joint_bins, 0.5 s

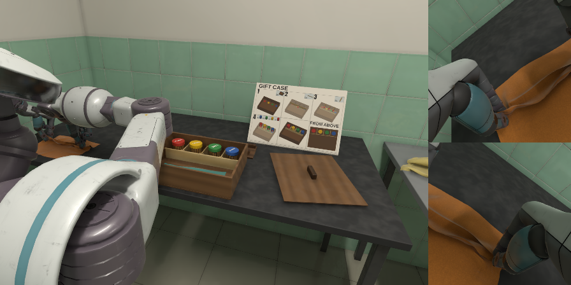R joints 130 -12 -93 72 55 -87 90, 766 376 812, 1 0 -100, 100 -6 1, 0, tips 20 48 154, 26 62 154, 9 55 79. L joints 119 79 -80 90 87 -54 1, 788 578 811, 0 0 -100, -98 19 0, 0, tips 22 -43 154, 25 -63 154, 9 -56 78. Torso joints 233. Base. Camera -124 -430 1334, 88 20 -43, 23 -97 3

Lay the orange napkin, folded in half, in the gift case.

129 128 130 129 129 126 127 0 128 124 130 127 136 131 128 128 128 129 128 130 128 128 125 128 0 128 128 128 128 128 128 128 128 128 128 128 128 128
